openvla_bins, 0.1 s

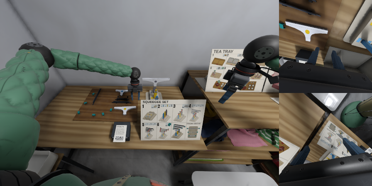R 420 5 461, 0 73 68, -66 51 -55, 110. L -32 45 761, 1 89 46, 100 -2 2, 41. Base. Camera 702, 0 -73 -68

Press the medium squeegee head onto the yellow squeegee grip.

128 128 128 128 128 128 255 113 142 130 106 129 128 96 128 128 128
